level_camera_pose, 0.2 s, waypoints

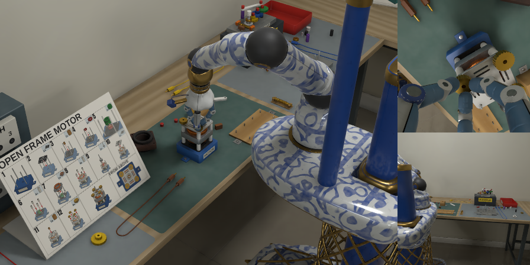R 0 1110 1476, -2 99 14, 14 -14 98, 12, tips 0 -15 147, 12 9 147, -8 8 145. Base. Camera 1257, 0 61 79, 100 0 0
R500778619498599514514486598012t500500500i500500500m500500500 B500500500

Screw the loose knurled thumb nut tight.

R500777619497599514541488591020i500499499m486501506
